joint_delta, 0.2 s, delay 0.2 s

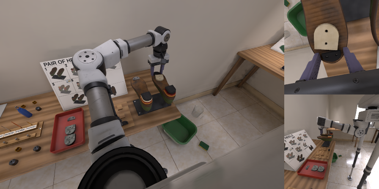R joints -10 104 93 83 76 89 107, 730 -308 163, 0 1 -100, 0 100 1, 52. Torso joints 600. Base. Camera 242 -27 608, 60 -23 -76, -35 -94 0

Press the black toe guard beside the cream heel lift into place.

R503507494487494510508500 B500500500
